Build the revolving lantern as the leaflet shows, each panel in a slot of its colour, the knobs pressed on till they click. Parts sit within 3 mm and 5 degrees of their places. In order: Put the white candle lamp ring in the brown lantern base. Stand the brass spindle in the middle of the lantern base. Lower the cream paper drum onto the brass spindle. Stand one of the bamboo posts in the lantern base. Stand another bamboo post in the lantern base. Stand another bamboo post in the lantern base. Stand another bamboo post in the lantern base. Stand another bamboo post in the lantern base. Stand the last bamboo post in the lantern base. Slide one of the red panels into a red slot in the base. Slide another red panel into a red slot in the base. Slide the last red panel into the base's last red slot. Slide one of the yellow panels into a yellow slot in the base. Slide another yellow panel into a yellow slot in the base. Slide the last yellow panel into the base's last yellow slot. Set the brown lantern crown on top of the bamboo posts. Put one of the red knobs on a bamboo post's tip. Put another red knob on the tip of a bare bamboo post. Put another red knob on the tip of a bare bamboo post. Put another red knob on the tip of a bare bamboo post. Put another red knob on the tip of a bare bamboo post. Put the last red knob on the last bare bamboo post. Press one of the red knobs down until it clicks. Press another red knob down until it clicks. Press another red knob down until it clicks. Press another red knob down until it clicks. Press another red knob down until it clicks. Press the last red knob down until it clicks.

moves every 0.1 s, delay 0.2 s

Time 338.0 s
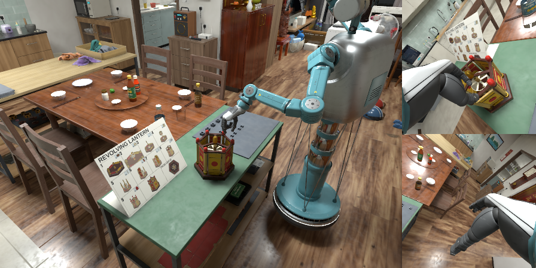C534 R641561689500600500437500577096t515488623i521606624m504606625e709559691 L533678522500600500589500545015t515474624i515432626m506456574e615632491

L500509501
L500519501500499500500
L500524500
L500524500
L500520500e501504502
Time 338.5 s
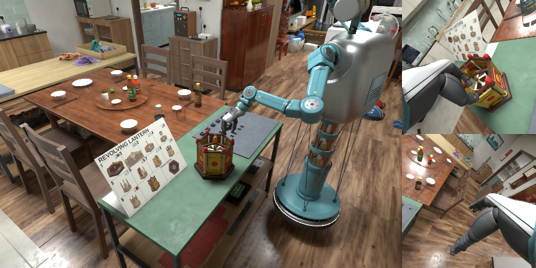C534 R641561689500600500437500577096t515488623i521606624m504606625e709559691 L533683522500600500589500546015t515474624i515432626m506456574e616634492

L500516500e500502501
L500513500
L500511500
L500506500
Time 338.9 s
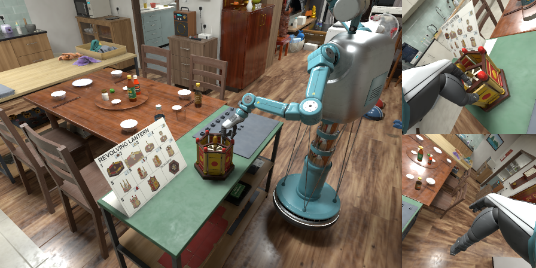C534 R641561689500600500437500577096t515488623i521606624m504606625e709559691 L532691522500600500589500546015t515474624i515432626m506456574e616635493

hold
hold
L500500500t500497500i500504500
L499500499t500495500i500506500
Lt500495500i501506500
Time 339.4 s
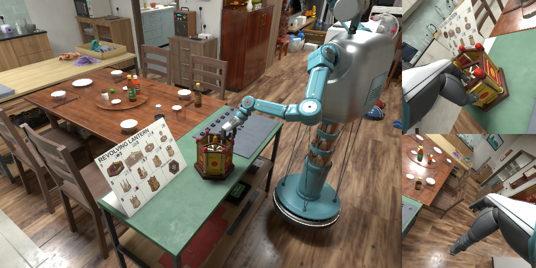C534 R641561689500600500437500577096t515488623i521606624m504606625e709559691 L532693522500600500589500546014t515474624i515432626m506456574e616636493

L498500499t500495500i501504500
Lt500497499i501505499
L499500500t500490497i501511496m500500498
L499500500t499499500i499500500m500500501
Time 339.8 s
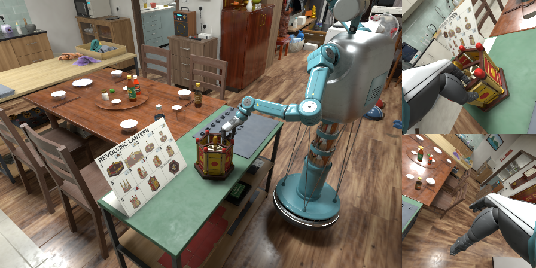C534 R641561689500600500437500577096t515488623i521606624m504606625e709559691 L532694522500600500589500546005t515468624i516439626m506456574e615636493

L499500499m500500501
L499500499t500504501
Lt500502501
hold
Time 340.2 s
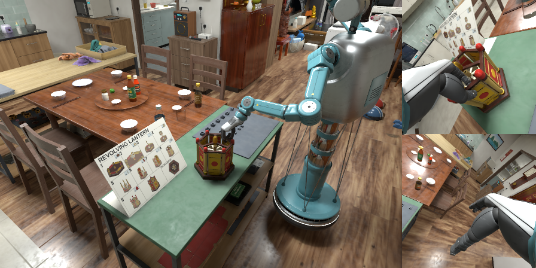C534 R641561689500600500437500577096t515488623i521606624m504606625e709559691 L531693522500600500589500546002t515466624i516441625m506456574e615636493

hold
hold
L501500500t501502500i500498500
Lt500506500i499494500
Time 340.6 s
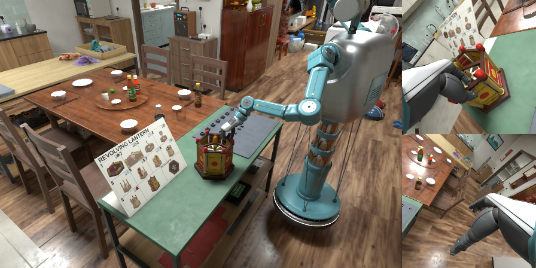C534 R641561689500600500437500577096t515488623i521606624m504606625e709559691 L531693522500600500589500546004t515467625i516440625m506456575e615636493

hold
Li500496500
Li500498500
hold
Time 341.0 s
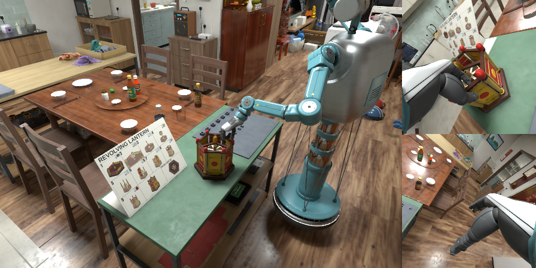C534 R641561689500600500437500577096t515488623i521606624m504606625e709559691 L532693522500600500589500546012t515473625i515435625m506456575e615636493

hold
L500500501
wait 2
L500487500
L500474500
L500464500
L500460499500501500500e498487493
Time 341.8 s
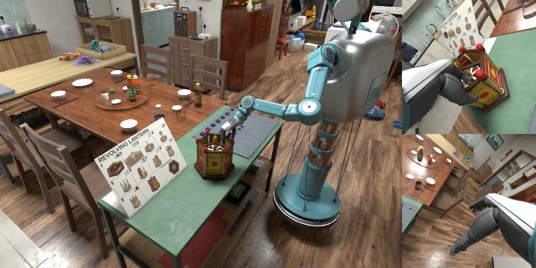C534 R641561689500600500437500577096t515488623i521606624m504606625e709559691 L532690522500600500589500546013t515473625i515434625m506456575e615634492

L501461492500504501500e505486490
L503467484500508502500e514490489
L505479476500512503500e527503492
L505489469500516504500e535515498
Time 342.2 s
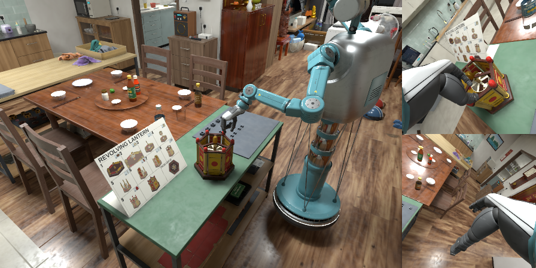C534 R641561689500600500437500577096t515488623i521606624m504606625e709559691 L532672518498600500592502540013t515473625i515434625m506456575e618630489

L505495466500517505500e536515500
L505497465500517506500e532510500
L506497465499517506500e527508501
L506497465499517505500e520509503
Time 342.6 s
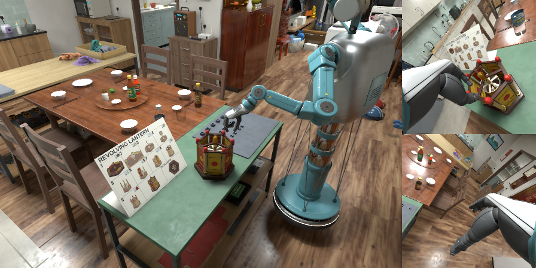C534 R641561689500600500437500577096t515488623i521606624m504606625e709559691 L534669507493600501598507520013t515473625i515434625m506456575e632635488

L506498466500517505500e515502500
L505497465500518505500e509500500
L505497465499518505500e503501501
L505497466500517506500e498500500
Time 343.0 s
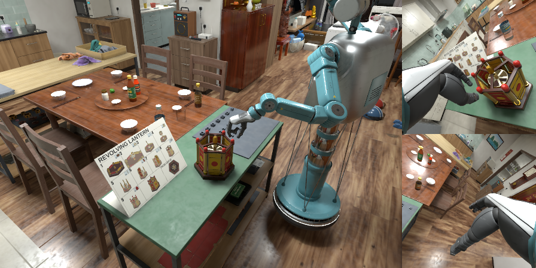C534 R641561689500600500437500577096t515488623i521606624m504606625e709559691 L537668492486599504599515495013t515473625i515434625m506456575e639636489

L505497466500517505500e494496498
L505497468499516505500
L504498475499513504500
L503499483500509503500
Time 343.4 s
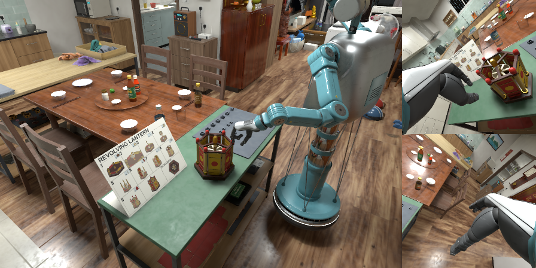C534 R641561689500600500437500577096t515488623i521606624m504606625e709559691 L539666478479597509593522471013t515473625i515434625m506456575e636635488

L501499492500505501500
hold
hold
hold
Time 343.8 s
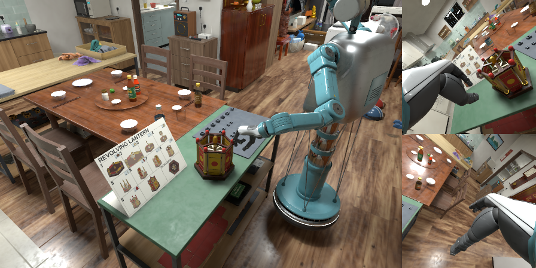C534 R641561689500600500437500577096t515488623i521606624m504606625e709559691 L540665472477597511588526460013t515473625i515434625m506456575e633634488

hold
Lt500501500i500498500
Lt500509501i500488502m500500511
Lt500523502i501475502m499490532
Lt501530500i503468499m497461546
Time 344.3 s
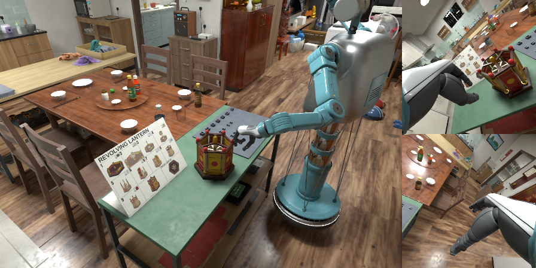C534 R641561689500600500437500577096t515488623i521606624m504606625e709559691 L540666472477597511588526461017t515475625i515430626m506457577e633634488

Lt501529497i504474497m497441537
Lt500519496i504485497m499449516
Li503494498m500476501
Lm501491499
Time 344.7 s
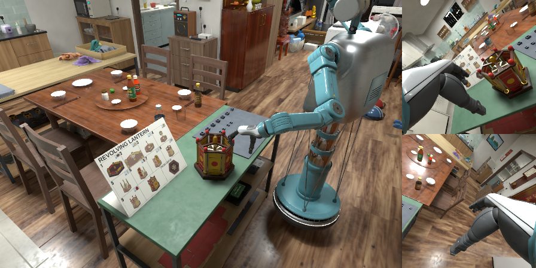C534 R641561689500600500437500577096t515488623i521606624m504606625e709559691 L540666472477597511588525461094t515509624i519396625m503403626e633634488

Lt500501500
hold
Lm500499500
hold
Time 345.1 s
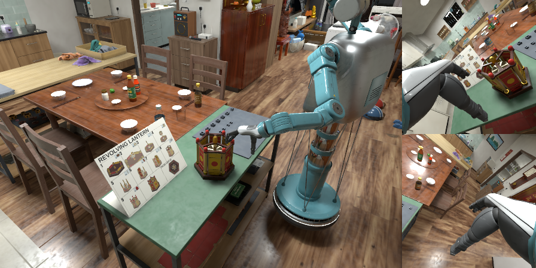C534 R641561689500600500437500577096t515488623i521606624m504606625e709559691 L540666472477597511588526461096t515513623i521399626m504394625e633634488

hold
hold
hold
hold
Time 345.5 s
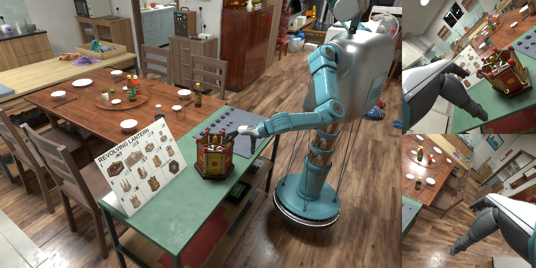C534 R641561689500600500437500577096t515488623i521606624m504606625e709559691 L540666472477597511588525461096t515512623i521399626m504394625e633634488

hold
hold
hold
hold
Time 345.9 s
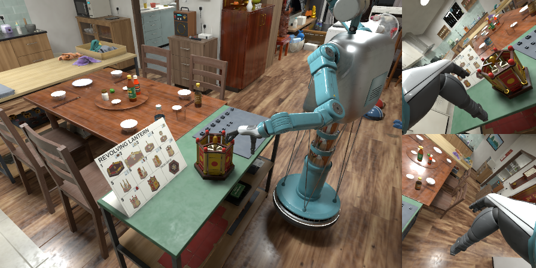C534 R641561689500600500437500577096t515488623i521606624m504606625e709559691 L540666472477597511588526461096t515512623i521399626m504394625e633634488

done
